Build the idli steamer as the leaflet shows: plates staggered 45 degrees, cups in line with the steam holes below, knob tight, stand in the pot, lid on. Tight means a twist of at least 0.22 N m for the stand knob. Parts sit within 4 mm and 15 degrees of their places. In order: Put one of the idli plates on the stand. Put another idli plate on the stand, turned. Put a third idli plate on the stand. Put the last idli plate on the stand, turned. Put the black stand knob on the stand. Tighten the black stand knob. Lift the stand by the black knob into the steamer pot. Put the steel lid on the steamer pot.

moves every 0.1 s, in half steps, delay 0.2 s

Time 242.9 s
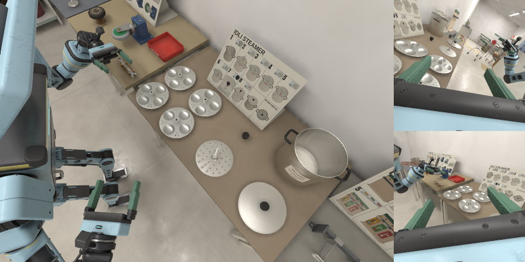C564 R453637277509507599596473493110e406692199 L426659404575507434438471427110e326702424

hold
R500492500 L500492500e494488508
R498476499501500498500e503482504 L500476500e483464516
R498462499e502468505 L500460500501500498500e479442521
R500456500e500458504 L500454500e480434519
R500460500e496458503 L500460500e480438513
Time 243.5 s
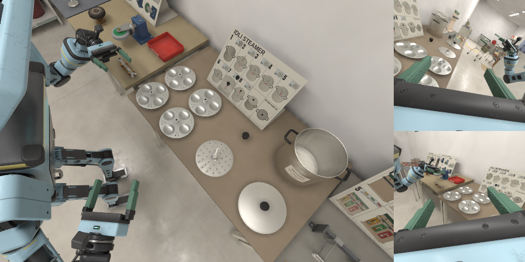C564 R453632277509507599596472493110e406688199 L426654404575507434438472427110e324695427

R502474501e494468504 L500474500e482450509
R502492501499500502500e495486502 L500494500499500502500e482468509
R502502501 L500504500
hold
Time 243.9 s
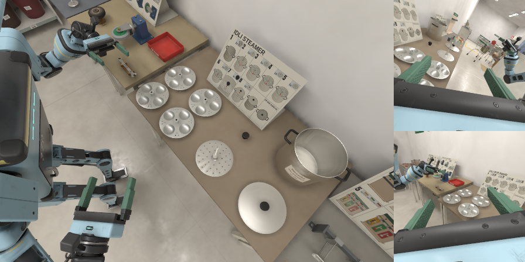C564 R453627277509507599596473493110e405682200 L426648404575507434438472427110e320684429

hold
hold
hold
B500499501
B501496503
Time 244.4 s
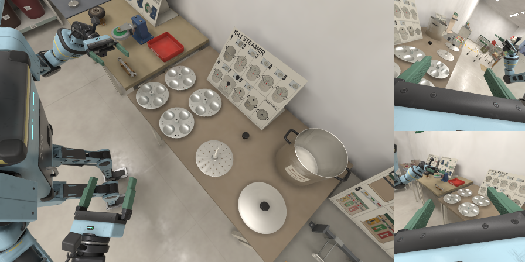C564 R453627277509507599596473493110e405682200 L426648404575507434438471427110e319684429

B502492506
B503489509
B503487511
B503484514
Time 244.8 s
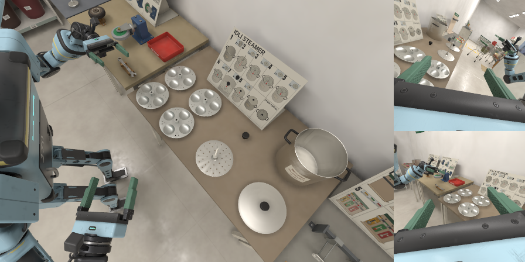C564 R455627277507507599596473495110e409682198 L426648403576507435440472426110e319684426

B504482516
B505479518
B506476520
B507474522
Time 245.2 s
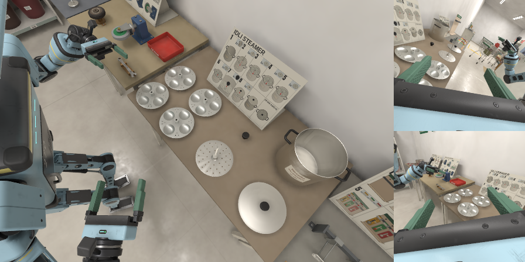C564 R461627275502507600596473500110e418682194 L426648400579507439443472423110e318684418

B507472523
B507470525
B508468527
B508466529
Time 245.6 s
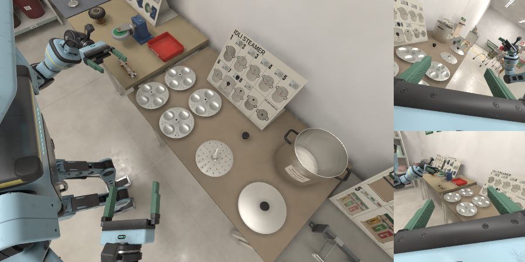C564 R470627273495507600596473506110e433682189 L426648395583507445449472419110e317684405

B509465530
B509464531
B509463531
B510462532
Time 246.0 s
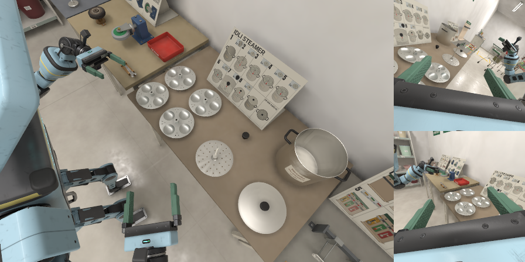C564 R482627270486507599595473515110e453682184 L427648388588507453456472415110e317684389

B510461533
B510461533
B510461533
B510461533
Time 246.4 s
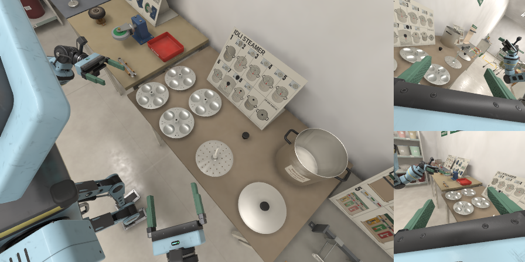C564 R495627269477507597593473524110e475682181 L429648381592507462465472411110e320684371

B510461533
B510462532
B509463532
B509464531
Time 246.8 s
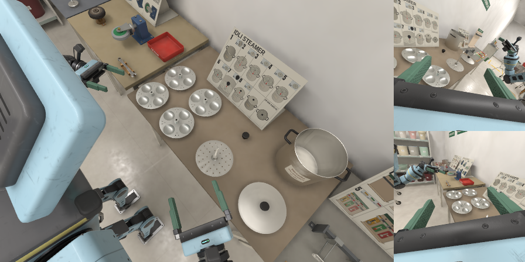C564 R508627270467507594590473534110e497682179 L431648374595507471474472408110e324684353

B509465530
B508466528
B508467527
B507469526
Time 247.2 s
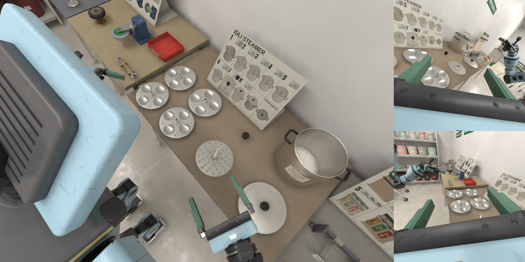C564 R520627271459507591587473542110e517682180 L434648368598507480483472406110e329684337

B507472524
B507474522
B506476520
B505479518
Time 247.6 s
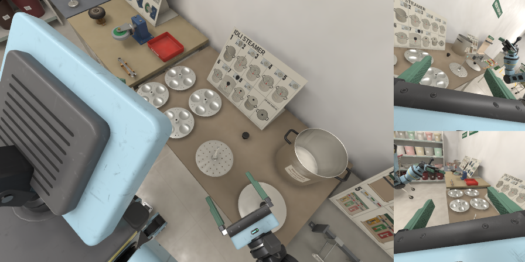C564 R530627273452507587583473548110e533682182 L436648363599507487490472405110e334684325

B504482516
B504484514
B503486511
B502489508
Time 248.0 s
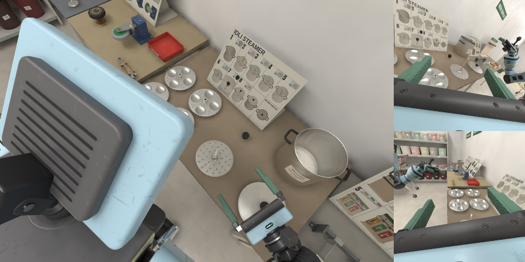C564 R536627275448507585581473552110e544682184 L438648360599507492495472404110e338684317

B501493506
B501496504
hold
hold
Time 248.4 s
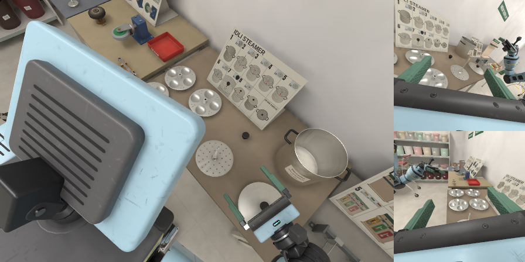C564 R539627275446507584580473554110e549682185 L439648359600507494496472404110e339684313

hold
L503500499499500502494
L513506500500498509500
L526512502503494517488
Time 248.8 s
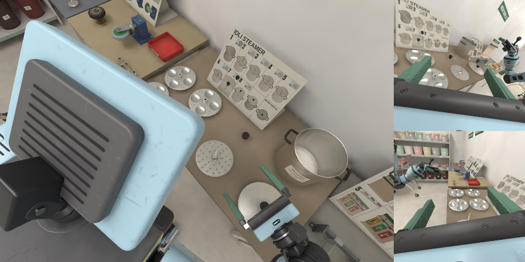C564 R538627276446507584580473554110e549682185 L439648359600508494497471404106e339684314

L539516501503492526500
L547520501504490533491
L548522501506490534500
L548522501506490534490
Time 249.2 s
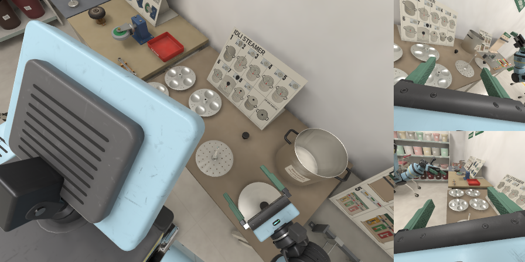C564 R538627276446507584580473554110e549682185 L447652359597526500507474404085e336674324

L547522501503488535500e531448578
L543524503503488535490e560482569
L545522504506488534500e581502566
L547520503506490534490e596506563
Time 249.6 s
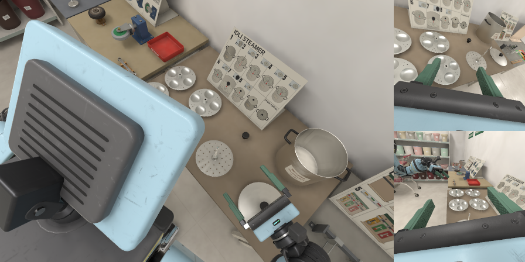C564 R538627276446507584580473554110e549682185 L457657360586550508521480404065e342664341

L548522501505490536500
L550528502505488536497
L557538501506488534500
L560546500505490531500
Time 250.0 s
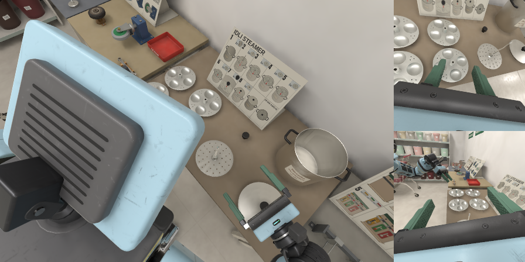C564 R538627276446507584580473554110e548682185 L468662361569570517533490406052e364665353

L552544499503492526500
L538536499503496517500
L521520499502498510500
hold
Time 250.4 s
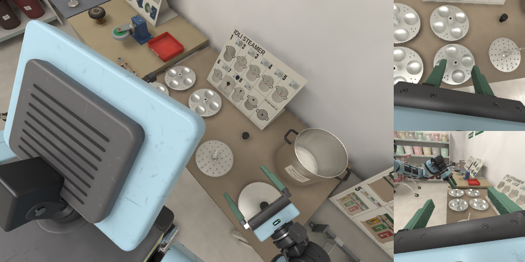C564 R539627276446507584580473554110e549682185 L479671361554581523540499408052e384666357

L500500500
hold
L500504500
L504520502
L509542504499500497500
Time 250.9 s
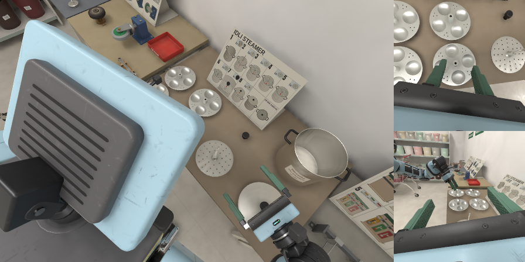C564 R539627276446507584580473554110e548682185 L480672361552582523540500408052e385666357

L513564506
L514580507
L516584508
L514580507
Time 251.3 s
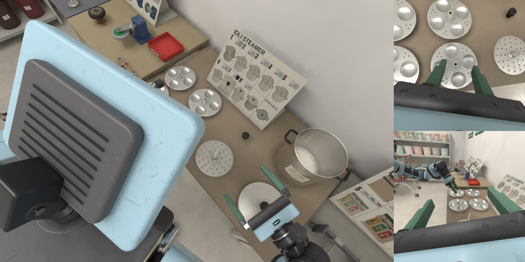C564 R539627276446507584580473554110e548682185 L482683362553582523540500408052e383672354

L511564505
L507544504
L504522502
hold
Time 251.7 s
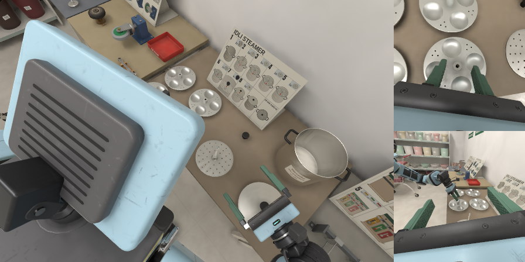C564 R539627276446507584580473554110e548682185 L484699364553582523540500408052e382677350

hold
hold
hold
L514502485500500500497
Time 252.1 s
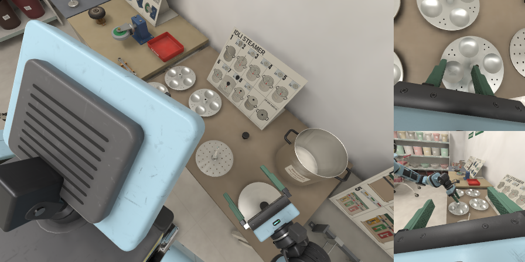C564 R539627276446507584580473554110e548682185 L485700364553582523540500408052e382677349

L528506469500500500490
L533520469
L527532482500500500492
L517536493
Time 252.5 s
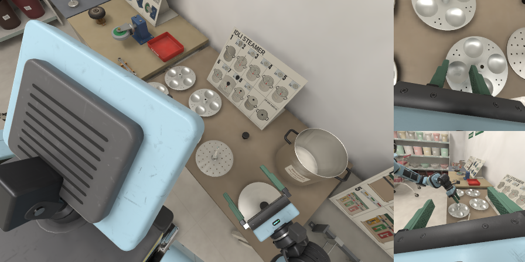C564 R539627276446507584580473554110e548682185 L489702360553582523540500408042e387679348

L511532501
L504526502499500502479
L502504501
L500500500
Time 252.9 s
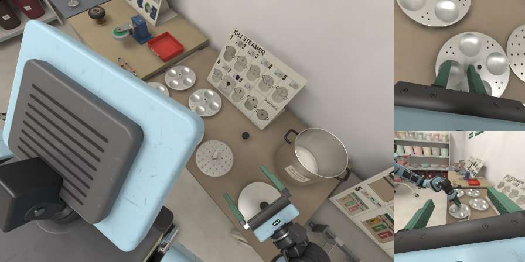C564 R538627276446507584580473554110e548682185 L492709359553582523540500408027e388682346

hold
hold
hold
L495478497
L491458496500500500539
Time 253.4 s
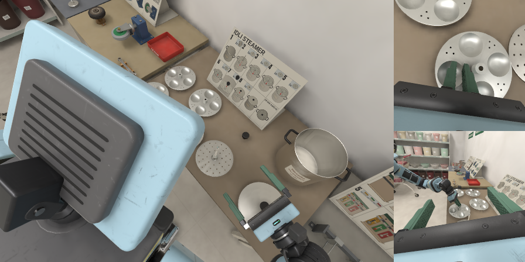C564 R539627276446507584580473554110e548682185 L492709359553582523540500408013e388682346

L488454497
L487464496
L490480497
hold
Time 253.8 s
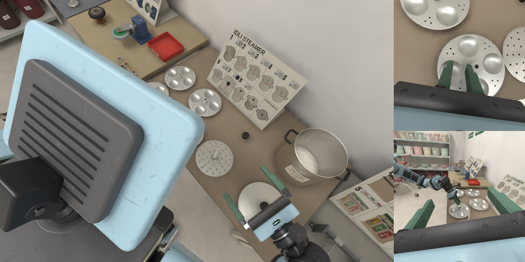C564 R539627276446507584580473554110e548682185 L490701358553582523540500408040e388679348

hold
hold
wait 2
L520502481500500500497
L538508463500500500491
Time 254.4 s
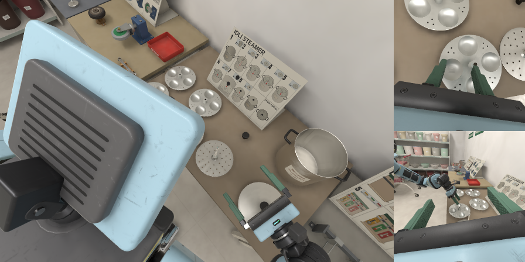C564 R539627276446507584580473554110e548682185 L489699358553582523540500408052e388679348

L542522465
L536536477500500500491
L523540489
L512536499
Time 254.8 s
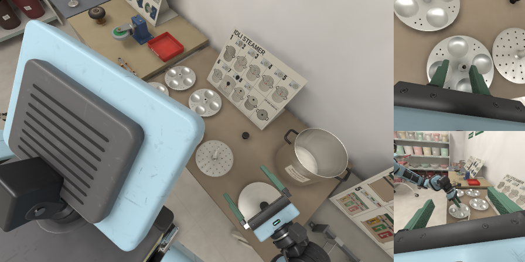C564 R539627276446507584580473554110e548682185 L497703352553582523540500408036e396682345

L505522503
hold
hold
L500500500500500500479
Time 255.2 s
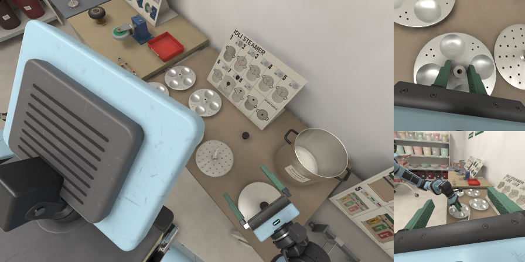C564 R539627276446507584580473554110e548682185 L499709351553582522540500408034e396684344

hold
hold
hold
hold
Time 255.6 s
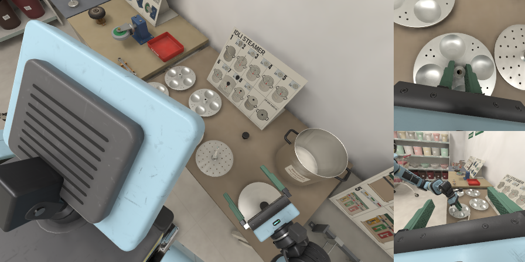C564 R539627276446507584580473554110e548682185 L499709351553582522540500408020e396684344

hold
L502470496500500500490
L504438495
L510412489500502500500
L517398484500504500500
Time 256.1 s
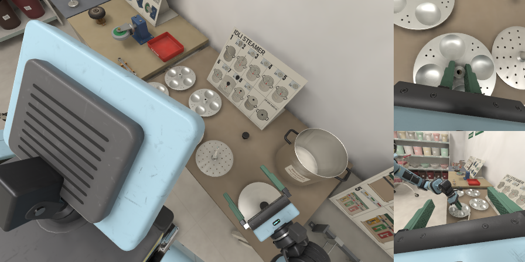C564 R538627276446507584580473554110e548682185 L500703351553582523540500408020e398682345

L520390481500504500500
L524394478500506500500
L536404467500506500500e573448516
L551420451500506500500e579434516
